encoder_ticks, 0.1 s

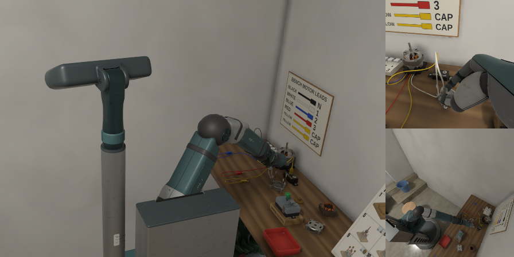R joints 64 30 95 3 54, 396 -608 123, 62 -16 -77, -25 -97 0, 1, tips 16 36 123, 16 59 125, 7 45 63. Torso joints 510. Base. Camera -839 361 943, 82 -40 -40, -40 -91 7
2776,2393,3128,2078,2667,1,16,36,123,16,59,125,7,45,63,510,0,0,2048

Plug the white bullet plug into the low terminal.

2775,2394,3127,2078,2667,0,17,42,121,17,52,122,7,44,64,510,41,-1,2030
